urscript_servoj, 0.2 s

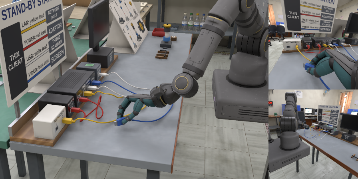R joints -60 40 -6 106 84 -43 12, 469 354 42, 50 47 -73, 76 -64 11, 6, tips 13 30 104, 17 50 105, 3 47 106. Torso joints 515. Base. Camera 301 1201 552, 14 -89 -43, -99 -16 2
servoj([-1.0484, 0.6980, -0.1083, 1.8416, 1.4663, -0.7423, 0.2023])
rq_move(237)
set_thumb([0.013, 0.030, 0.104])
set_index([0.017, 0.050, 0.105])
set_middle([0.003, 0.047, 0.106])
set_torso([0.515])
set_base([0.000, 0.000, 0.0000])

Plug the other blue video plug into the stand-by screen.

servoj([-0.9717, 0.5334, -0.1107, 1.9646, 1.4922, -0.6294, 0.2839])
rq_move(255)
set_thumb([0.013, 0.041, 0.100])
set_index([0.017, 0.044, 0.103])
set_middle([0.004, 0.042, 0.103])
set_base([0.000, 0.000, -0.0001])
